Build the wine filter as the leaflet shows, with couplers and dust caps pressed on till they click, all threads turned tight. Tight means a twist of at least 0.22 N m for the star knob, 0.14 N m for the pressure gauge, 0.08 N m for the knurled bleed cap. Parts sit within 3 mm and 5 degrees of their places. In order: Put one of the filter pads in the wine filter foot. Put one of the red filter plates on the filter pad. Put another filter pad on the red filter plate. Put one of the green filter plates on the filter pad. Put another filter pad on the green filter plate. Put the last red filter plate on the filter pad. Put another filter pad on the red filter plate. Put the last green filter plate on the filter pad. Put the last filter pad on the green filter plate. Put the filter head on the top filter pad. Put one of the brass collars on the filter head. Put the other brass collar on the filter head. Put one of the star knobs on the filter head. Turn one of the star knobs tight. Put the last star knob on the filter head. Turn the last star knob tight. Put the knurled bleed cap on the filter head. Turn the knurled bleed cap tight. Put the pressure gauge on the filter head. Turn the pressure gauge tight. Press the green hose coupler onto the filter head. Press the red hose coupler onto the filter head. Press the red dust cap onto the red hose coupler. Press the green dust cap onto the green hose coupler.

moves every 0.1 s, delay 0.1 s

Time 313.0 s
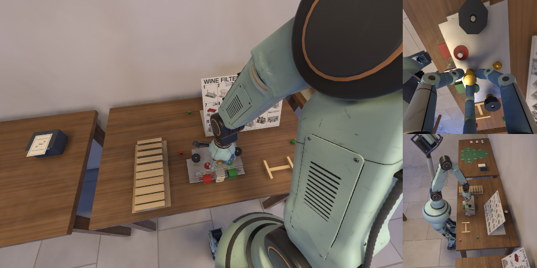C556 R519655320500600499550501587024t500480646i517511646m483510646e537515285 E490556

R500500500501440500500
R499500500500441500500
R500500500500442499500
R500500500500440499500
R500500500500440500500
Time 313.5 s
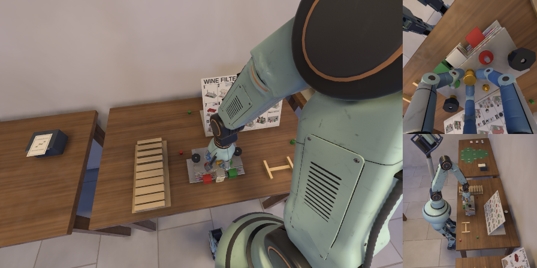C556 R519655320500600500443500582024t500480646i517511646m483510646e537515285 E490556

R500500500500441500500
R500500500500440500500
R500500500500442500500
R500500500500442500500
R500500500501440500500
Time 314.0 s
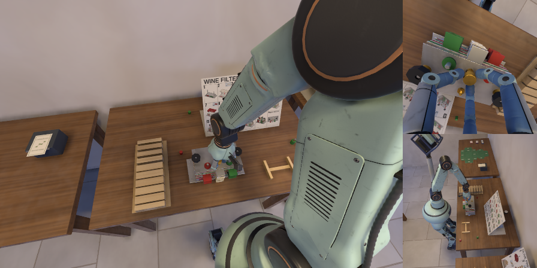C556 R519655320499600500401499485024t500480646i517511646m483510646e537515285 E490556

R500500500501442500500
R500500500500442499500i501501500m499500500
R500500500500441499500t500503501i498497501m502498501
R500500500500441500500
R500500500500445500500t500503500i497497500
